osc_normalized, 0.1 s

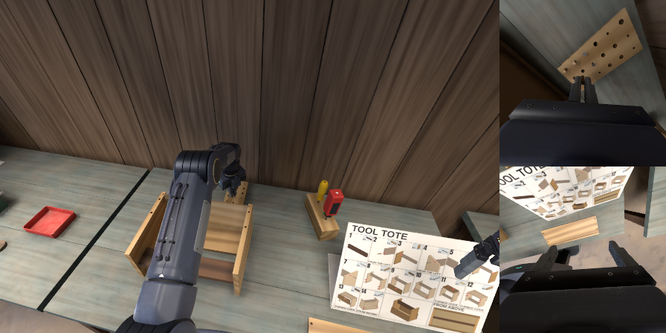R 390 -320 396, -1 0 -100, -1 -100 0, 100. L 636 355 94, 0 0 -100, 85 -52 0, 6. Base. Head 23 42. Camera 51 32 850, 68 29 -67, 38 -92 0

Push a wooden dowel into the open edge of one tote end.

[0.000, 0.000, 0.000, 0.000, 0.000, 0.000, -0.81, -0.029, 0.019, 0.086, 0.000, 0.000, 0.000, 0.99, 0.000, 0.000, 0.000, 0.000, 0.000]
